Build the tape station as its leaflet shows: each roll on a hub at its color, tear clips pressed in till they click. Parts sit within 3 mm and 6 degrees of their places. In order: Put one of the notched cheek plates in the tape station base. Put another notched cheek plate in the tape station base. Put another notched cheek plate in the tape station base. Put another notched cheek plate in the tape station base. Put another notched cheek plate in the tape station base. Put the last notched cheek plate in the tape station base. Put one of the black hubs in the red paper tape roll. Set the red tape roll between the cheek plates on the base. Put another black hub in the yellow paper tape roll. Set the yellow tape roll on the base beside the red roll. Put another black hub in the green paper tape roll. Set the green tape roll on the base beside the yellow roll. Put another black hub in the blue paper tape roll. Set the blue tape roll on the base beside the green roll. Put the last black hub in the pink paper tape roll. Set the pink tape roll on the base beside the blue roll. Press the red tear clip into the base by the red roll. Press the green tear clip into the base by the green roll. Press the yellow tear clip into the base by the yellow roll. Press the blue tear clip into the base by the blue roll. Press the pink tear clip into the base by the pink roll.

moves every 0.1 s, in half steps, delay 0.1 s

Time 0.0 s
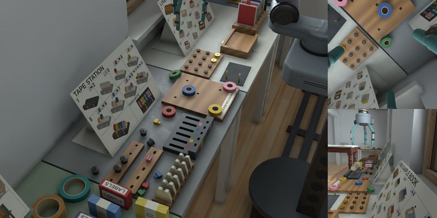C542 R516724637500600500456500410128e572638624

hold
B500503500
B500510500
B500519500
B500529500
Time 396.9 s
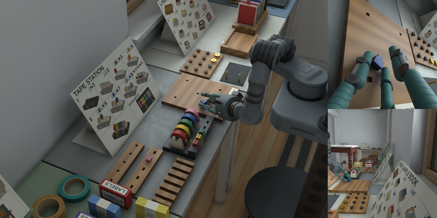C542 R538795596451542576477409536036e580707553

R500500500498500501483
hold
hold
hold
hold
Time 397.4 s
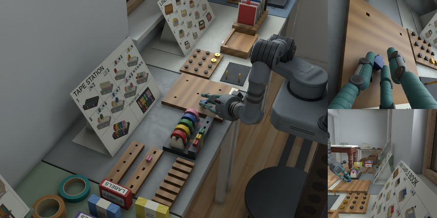C542 R538795596451542576478409536027e581707553

hold
hold
hold
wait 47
R500476500500500500474
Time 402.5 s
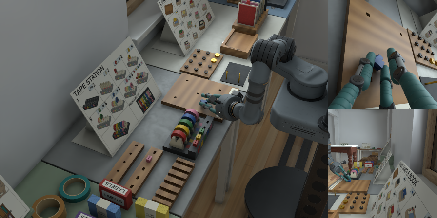C542 R538795596451542576478409536026e581707553

R502452499500502500500
R503442493493510505500
R502446489486520512500
R501468487483524517500
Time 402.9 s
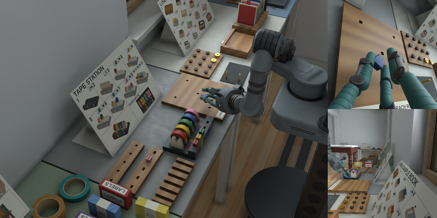C542 R538784595455546577484411543026e582696559

R503492486484524519500
R503502486483526517500
R503502483481526518500
R501502484479526519500
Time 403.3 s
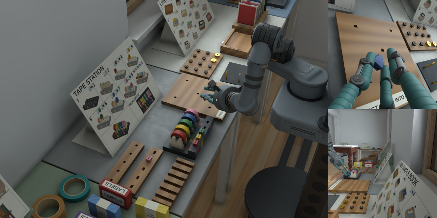C542 R539783591464552578509419558026e581695560

R503502483480524516500
R503500483480524516500
R501500484479526519500e503498518
R503502486481526518500
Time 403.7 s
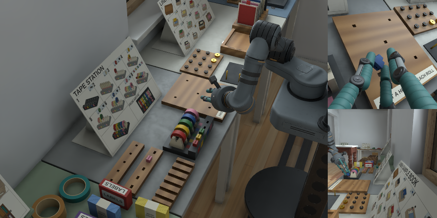C542 R539783588471558576529430565026e580694563

R504502485480524516500
R502502482478524518500
R503502483478526518500
R501502484480526516500
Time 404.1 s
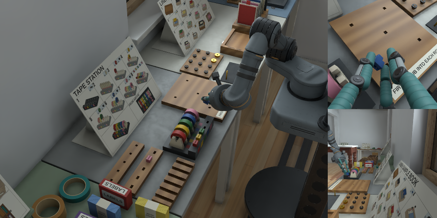C542 R540783584477567571550446567026e580692566

R501502484480524516500
R503502483481524518500
R503500483481526518500
R502500482480526516500
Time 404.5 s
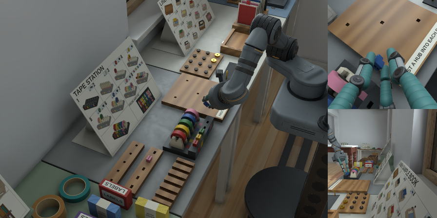C542 R541784580481575564571466561026e581691569

R500502483480524516500
R501502484480524516500
R503502483478524518500
R502500482478526518500
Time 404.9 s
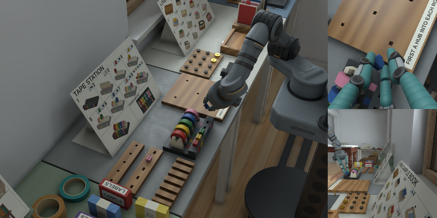C542 R541784576482582555585485550026e583689573

R502500482480526516500
R502502482480524516500
R500502483481524518500
R503500483480524516500
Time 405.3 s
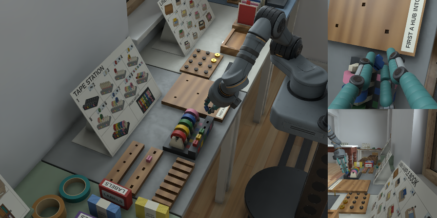C542 R541784572481587545594504533026e586688576

R500500483478524518500
R501500484478526518500
R500500483480526516500e515488514
R502500482480526516500e511482512
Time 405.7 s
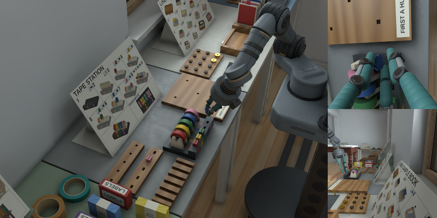C542 R541784568477591535597521512026e590686580

R502502482480524516500e512484511
R500500483480524516500e514486512
R500498483480526516500e512486511
R500500483480526516500e511484509
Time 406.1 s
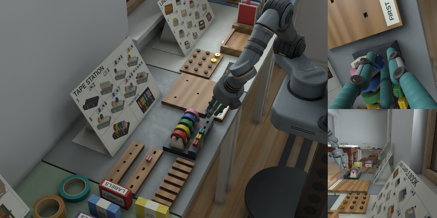C542 R542784565471592528594532492026e593682582

R500500483479524519500e512484506
R500500483481524518500e513490505
R500502483481524515500e511492505
R499512488485518510500e504498499
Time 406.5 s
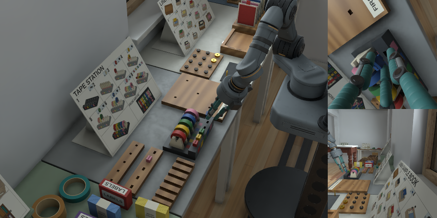C542 R542785561464591520586541469026e595680583

R500520493490510507500e499500496
R502514496495506503500
hold
R500500500
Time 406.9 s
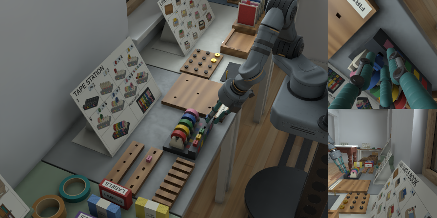C542 R542787560462591518582542462026e595680582

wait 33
R500502500
R500506500501498502500
R500506500
R500506500e492494496
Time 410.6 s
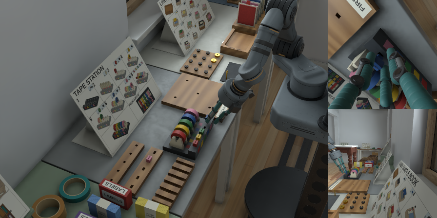C542 R542788560461590518583543464026e595681582

R500508500e492496496
R498510501
R500512500
R500514500
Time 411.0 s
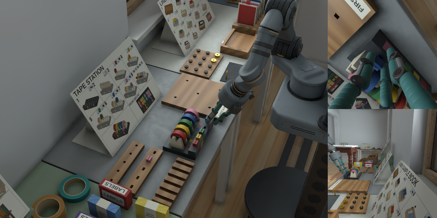C542 R542790560461590518582543464026e594681580

R500508500
hold
hold
hold
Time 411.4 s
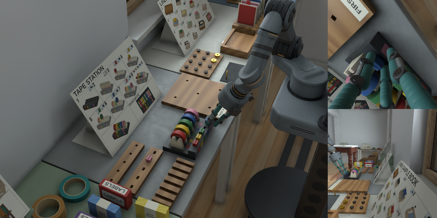C542 R542791560461590518583543463026e593681580

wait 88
R502500499500500500510
R502500499500500500508
hold
R500498500500500500497
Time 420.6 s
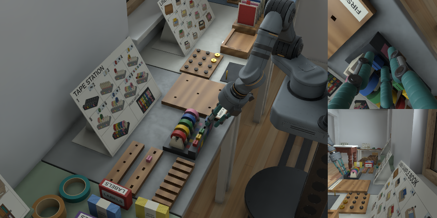C542 R542791560461590518583543463034e594681580

R500480500
R500464500499502498500
R498466504494510495500
R496478508490518490500
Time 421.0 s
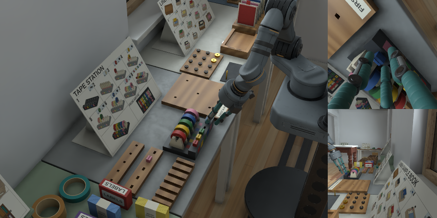C542 R542786560462591517582542462031e594678583

R493490507489522484500
R494498509487526482500
R495502506486526483500
R496502508486526483500
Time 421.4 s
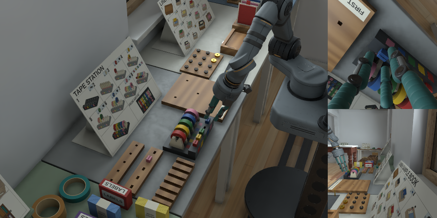C542 R541784562476596514578528444031e589678587

R494502509486526483500
R494500509484526484500
R493500507484524484500
R496500508487524485500
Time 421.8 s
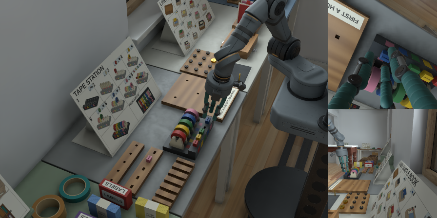C542 R540784564491599506568511427031e584678590

R496504505489518488500
R497508502493512493500
R498506501498506497500
hold
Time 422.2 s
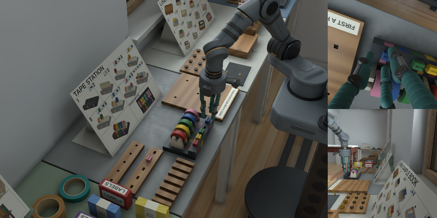C542 R539785565500600500559500419031e581680592

hold
hold
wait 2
R501500502
hold
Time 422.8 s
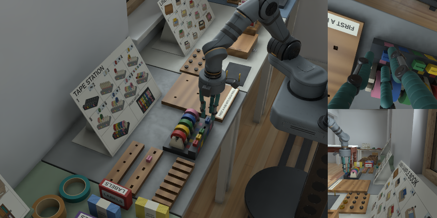C542 R539786565500600500559500419031e581680592

hold
hold
R500506500
R500512500499500498500
R500518500
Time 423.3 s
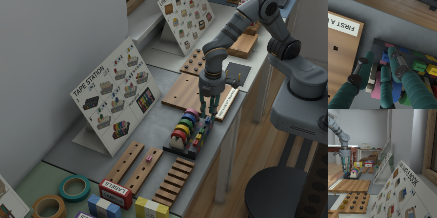C542 R539787565500600500559500419031e580680592

R498520501
R499516498
R499510496
hold
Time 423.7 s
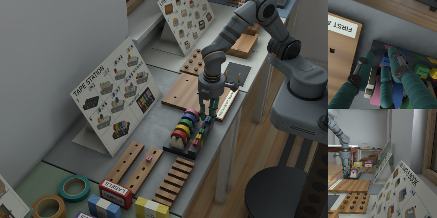C542 R539790564501600500558499419031e579682591

hold
R500500500500500500481
hold
hold
hold
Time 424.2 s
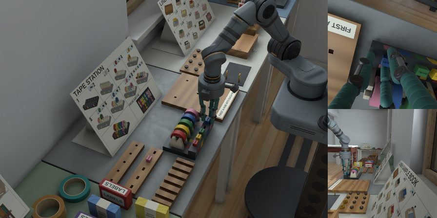C542 R539790564501600500558499419021e578682590

hold
hold
hold
hold
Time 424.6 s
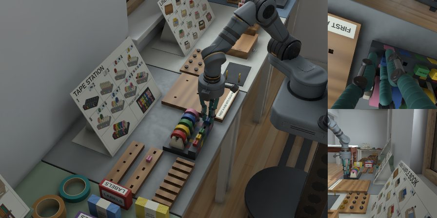C542 R539790564501600500558499419019e578682590

R499478498500500500490
R497458495
R488458476
R479472456501500502500
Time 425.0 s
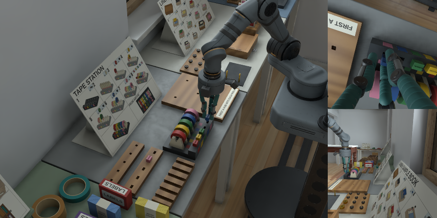C542 R537783561500600499559499419019e580680591

R483502461
R491526480
R495522493
R499508498
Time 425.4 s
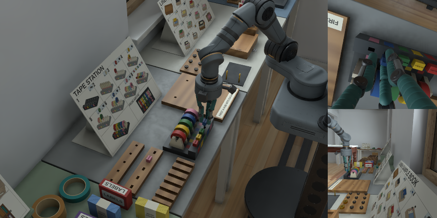C542 R535786556500600500559500419019e576682586

hold
hold
R503502501499500498500
R503506501
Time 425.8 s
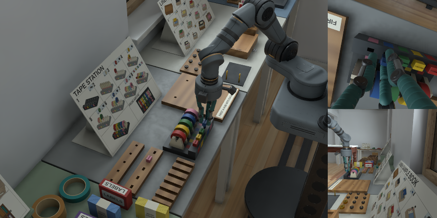C542 R535786556500600499559499419019e576682586

R500506500
R500506500
R500508500
R500510500
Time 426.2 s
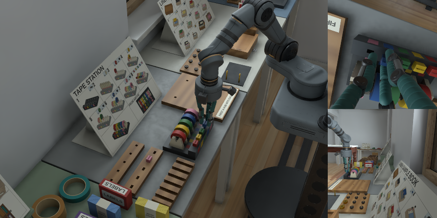C542 R535788556500600499559499419019e576682586

R500510500
R500510500
hold
R500502500
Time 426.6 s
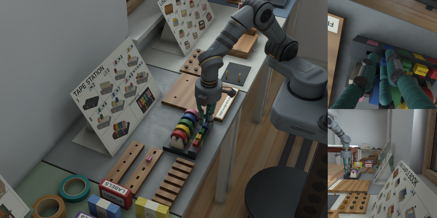C542 R535790556500600500559499419019e575683585

hold
hold
R500506500
R500512500497500499500
R500516500
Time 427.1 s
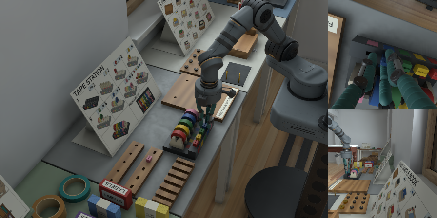C542 R535790556500600498558499419019e575683586

R500524500
R500524500
R500522500
R500514500
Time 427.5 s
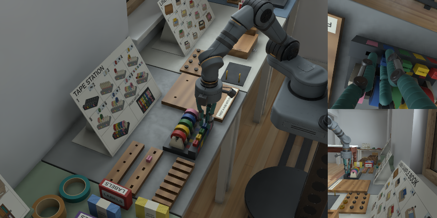C542 R535791556500600497558498419019e575684586

R500506500
R500500500
R500496500
hold
hold
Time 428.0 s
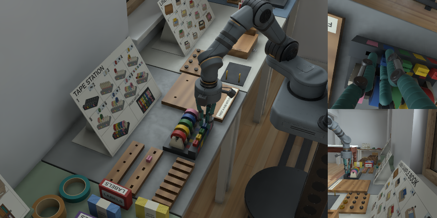C542 R535790556500600498559498419019e575683586

hold
R501498502500500500510
R501498502500500500508
R501500502
R501498502500500500504
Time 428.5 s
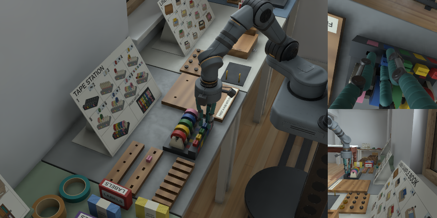C542 R535790557500600498558498419027e575683586

R500478500
R496456498
R473448482
R448456463
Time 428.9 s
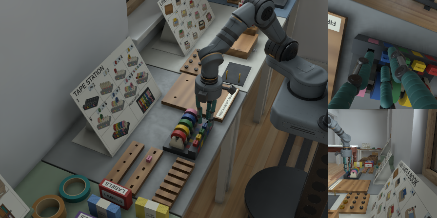C542 R534784556500600498558498419031e576681587

R426476449502502499500
R414494440
R411502438e424550440
R409502439
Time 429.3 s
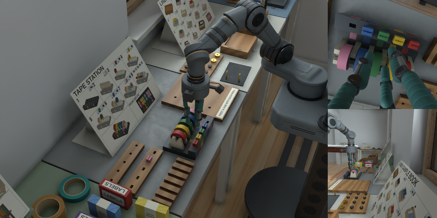C542 R518779545501600498558498418031e562688576

R408502437501502502500
R408502435
R408504435
R410508441
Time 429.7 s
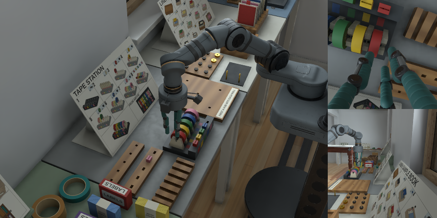C542 R496779529502600499557498418031e545700560

R419532447501502504500
R435556455
R459560473
R480552489
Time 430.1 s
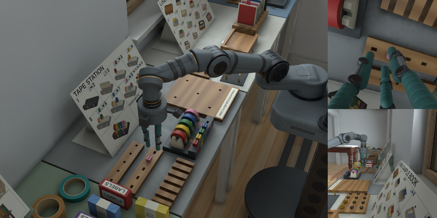C542 R482788520502600499556499417031e534716547

R492530498
hold
hold
R500500500
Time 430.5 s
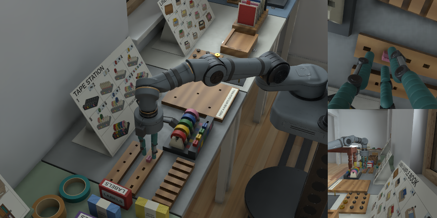C542 R481792520500600499556499417031e534718547

hold
hold
R499508498502500499500
R499514498
